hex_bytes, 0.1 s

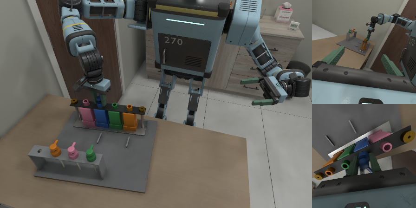R -231 605 649, 0 100 0, -93 0 37, 31. L 389 508 622, -99 7 -9, -9 -8 99, 110. Base. Camera 1560, 2 69 73, 100 -3 0

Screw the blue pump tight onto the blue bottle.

8008008008028008C1CD2800800800800800800000800800800
